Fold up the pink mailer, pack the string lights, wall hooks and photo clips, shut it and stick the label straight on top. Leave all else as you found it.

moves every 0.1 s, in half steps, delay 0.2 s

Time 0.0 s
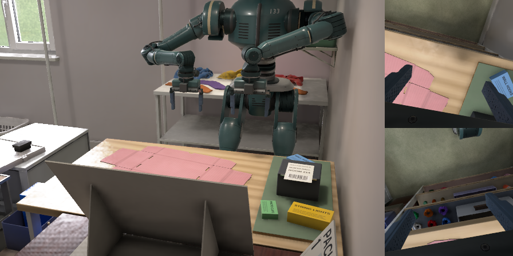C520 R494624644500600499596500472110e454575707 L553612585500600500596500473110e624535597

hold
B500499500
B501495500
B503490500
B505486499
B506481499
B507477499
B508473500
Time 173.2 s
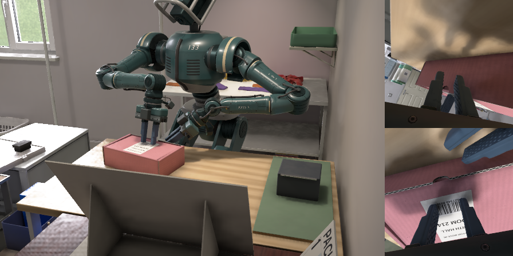C520 R461633574486596477585500447034e415587639 L478638585423563500511514401022e594598583

R488438503499500496500 L555416474
R472442509500500493500 L552420473
R445456522498500487500e445498536 L531448482
R425468532495500482500 L510482493
R413474538496500479500
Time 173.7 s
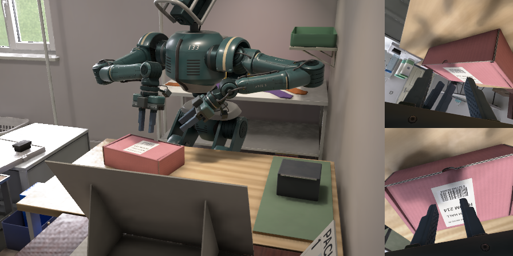C520 R458622576490597477585497447034e412582640 L491619581422563500511513401050e607576589

R411472539495498477500
R412472541495498477500
R417476538496498479500
R448484522
R481494508499500496500
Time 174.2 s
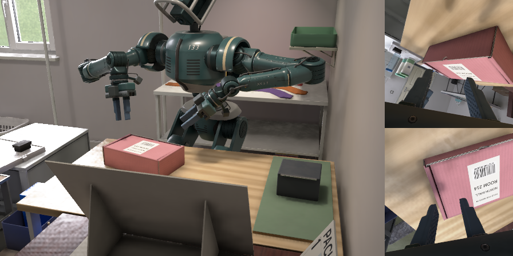C520 R435614587509596472583477448034e392585660 L491618580422563500511514401050e608573590

R500500500
L500500500
hold
hold
hold
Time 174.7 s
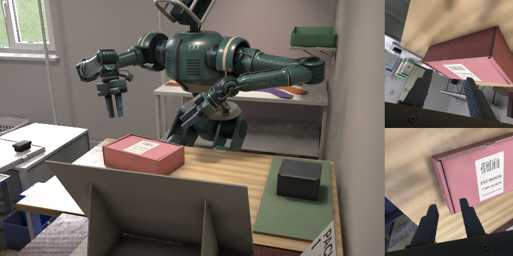C520 R430613589513595471582474449034e388585666 L491619580422563500511514401050e608573590

hold
hold
hold
hold
hold
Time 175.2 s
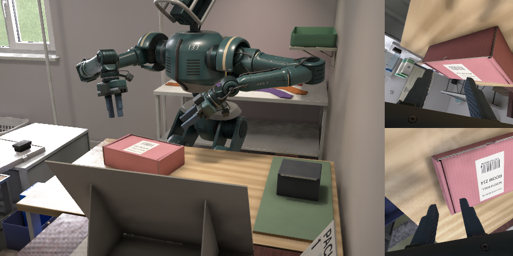C520 R430613589512595472582474449034e388585666 L491618580422563500511514401050e608573590

done
